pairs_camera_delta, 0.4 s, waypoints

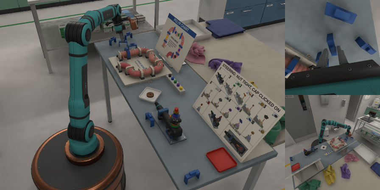R -150 -423 2004, 21 76 61, 1 -63 78, 28. Base. Camera 1848, 0 -78 -63

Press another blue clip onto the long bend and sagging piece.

position x=+0 y=+1 z=+1 grip=-28 | base forward=+0 left=+0 turn_left=+0.0
